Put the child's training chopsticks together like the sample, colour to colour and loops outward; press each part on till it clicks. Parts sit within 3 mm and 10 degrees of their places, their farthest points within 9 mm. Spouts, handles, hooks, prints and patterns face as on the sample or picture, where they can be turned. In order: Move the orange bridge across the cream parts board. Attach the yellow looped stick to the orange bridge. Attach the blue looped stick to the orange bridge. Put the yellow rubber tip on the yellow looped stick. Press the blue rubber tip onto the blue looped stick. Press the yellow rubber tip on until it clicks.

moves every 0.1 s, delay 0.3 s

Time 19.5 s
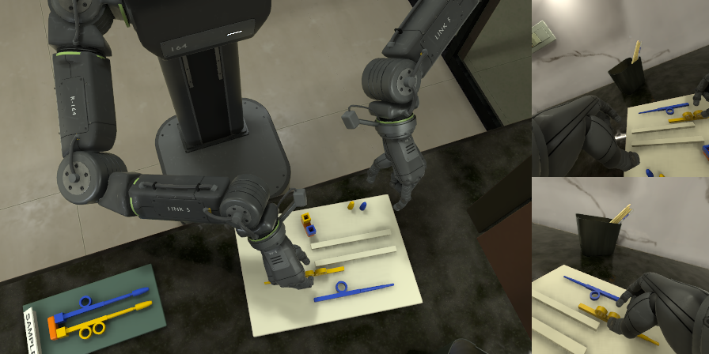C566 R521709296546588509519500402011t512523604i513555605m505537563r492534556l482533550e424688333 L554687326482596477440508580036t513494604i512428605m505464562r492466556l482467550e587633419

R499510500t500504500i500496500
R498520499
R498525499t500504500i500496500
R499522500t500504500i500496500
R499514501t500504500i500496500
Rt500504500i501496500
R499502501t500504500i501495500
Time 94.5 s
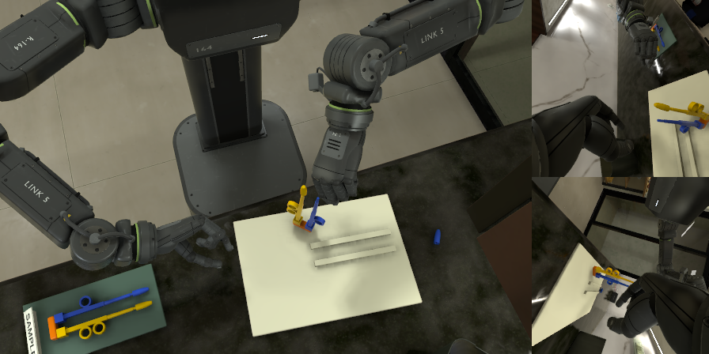C566 R485687297577546455552496585010t513523604i513556606m505536562r492534556l482533550e390643345 L532662315534590473558503581010t513477604i513444605m505463562r492466556l482467549e593631389

B516539477
B510527484
B505513493
hold
hold
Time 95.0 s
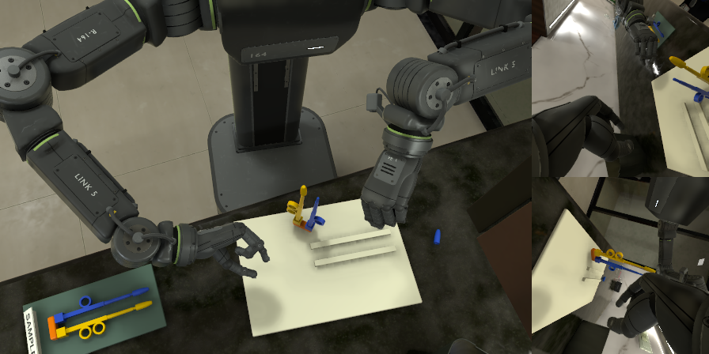C566 R499687293571546447561496579010t513523604i513556606m505536562r492534556l482533550e408644351 L548663306530590469567503575010t513477604i513444605m505463562r492466556l482467549e615631373

hold
hold
hold
hold
hold
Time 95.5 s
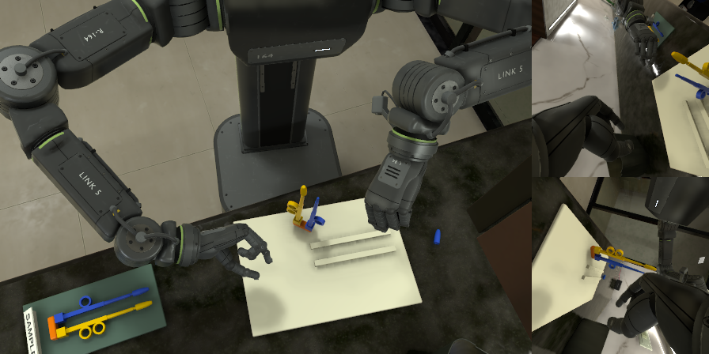C566 R499687293571546446562496578010t513523604i513556606m505536562r492534556l482533550e411644352 L548662305530590469568503574010t513477604i513444605m505463562r492466556l482467549e617631371

hold
Lt500501500i500499500
Lt499506502i499492502
Lt499518502i499481501
Lt500527500i500472499
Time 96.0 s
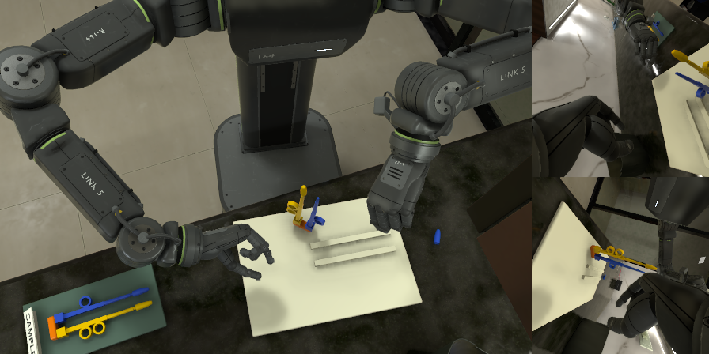C566 R500687293571546446562496578010t513523604i513556606m505536562r492534556l482533550e411644352 L549662305530590469567503574010t513477604i513444605m505463562r492466556l482467549e617631371

Lt501527498i501475497
Lt501519497i501484497
hold
hold
hold
